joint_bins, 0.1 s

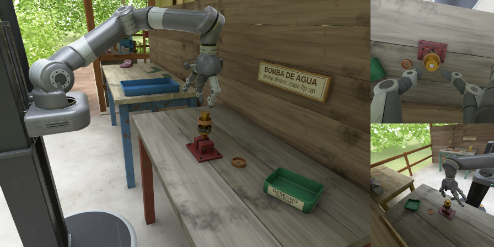R joints -30 60 -87 92 27 105 173, 597 -191 1057, 0 0 -100, -7 100 0, 43, tips 0 -34 176, 30 125 157, 0 31 178, -30 119 162. Torso joints 761. Camera 184 -966 1334, 36 85 -40, 92 -38 1

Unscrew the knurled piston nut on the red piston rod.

128 136 124 130 134 132 122 72 128 128 128 128 128 128 128 128 128 128 128 128 128
